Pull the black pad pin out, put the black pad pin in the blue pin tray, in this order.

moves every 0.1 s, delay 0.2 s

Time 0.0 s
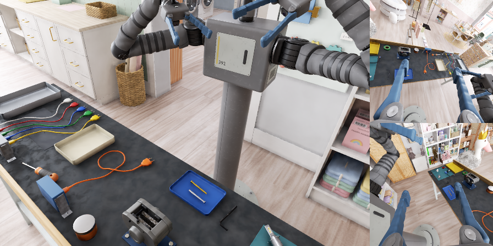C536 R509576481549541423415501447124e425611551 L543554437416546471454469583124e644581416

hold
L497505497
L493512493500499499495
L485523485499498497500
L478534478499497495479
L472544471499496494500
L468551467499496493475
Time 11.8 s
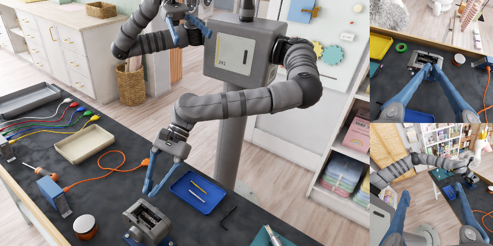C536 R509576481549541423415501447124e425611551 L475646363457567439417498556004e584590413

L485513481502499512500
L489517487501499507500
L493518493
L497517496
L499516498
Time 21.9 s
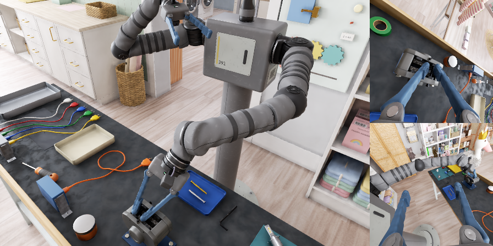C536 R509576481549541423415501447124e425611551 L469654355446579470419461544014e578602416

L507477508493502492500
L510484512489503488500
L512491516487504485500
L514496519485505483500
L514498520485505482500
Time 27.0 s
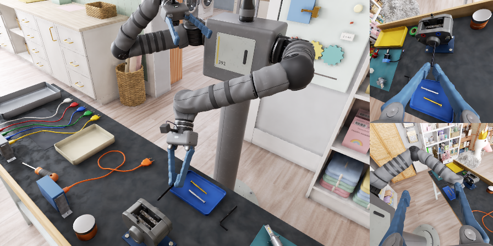C536 R509576481549541423415501447124e425612551 L495659385488572432427540555007e576578418

L547518519513485514500
L547518518514485514500
L546519517513486513500
L542517516512487512500
L535514513510489510500
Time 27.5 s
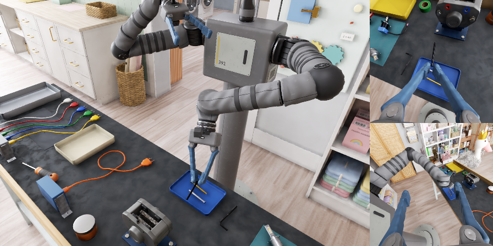C536 R509576481549541423415501447124e425612551 L513666393486581443412516544007e595582411

L525510509508492508500
L516506505
hold
L503501502501499501500
hold
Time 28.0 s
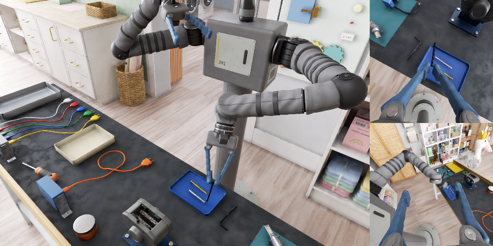C536 R509576481549541423415501447124e425612551 L525670397483586451406501534007e612588409

hold
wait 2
L500507499501500499500
L499515499502500499500
L498521499503500499500
L498524499504500499500
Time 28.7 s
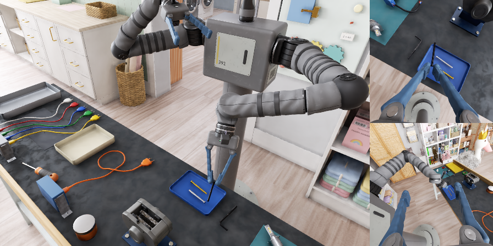C536 R509576481549541423415501447124e425611551 L525671397483586452406500534007e613589409

L499521499e495509499
L500518500
L500513500501500500500
L500509500501500500510
L500506500501500500509
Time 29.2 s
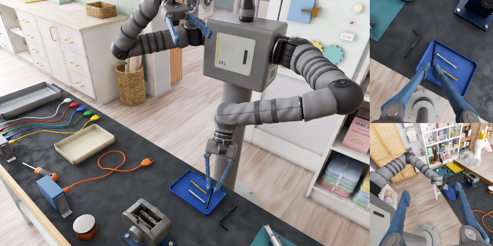C536 R509576481549541423415501447124e425611551 L524679397484588455406500534007e611593409

hold
hold
hold
hold
hold
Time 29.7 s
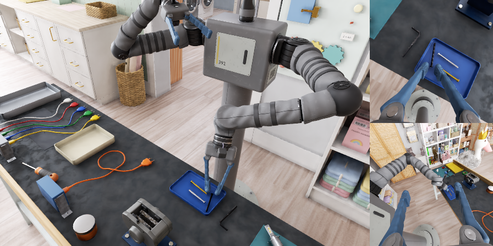C536 R509576481549541423415501447124e425611551 L524682397484588456406500534016e611594409

hold
L500491500
L500479500499500500540
L499461497495500501540
L498448495491500503540
L497440491487499504540
L496440490486499505540
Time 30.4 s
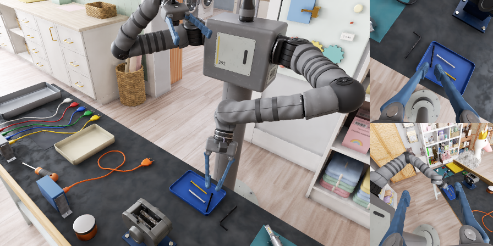C536 R509576481549541423415501447124e425611551 L524674396483587454406500534021e612592409

L496450491488500504540
L497463492491500503540e501478504
L499478495494500501539
hold
hold
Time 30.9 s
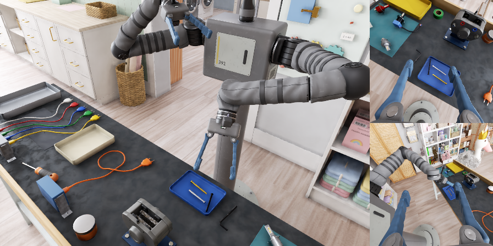C536 R509576481549541423415501447124e425611551 L523654393479578441406500533107e614581410

hold
hold
L500500500
hold
hold
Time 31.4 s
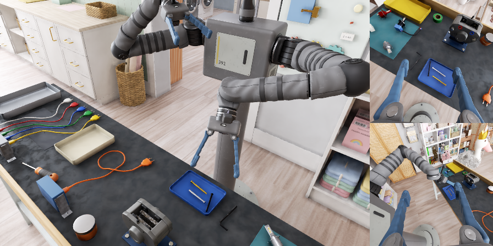C536 R509576481549541423415501447124e425611551 L523653393479577439406500533124e614579411

hold
hold
hold
hold
hold
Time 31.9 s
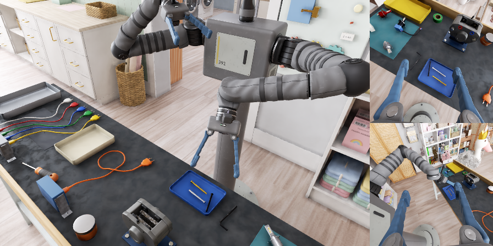C536 R509576481549541423415501447124e425611551 L523653393479577439406500533124e614579411

done
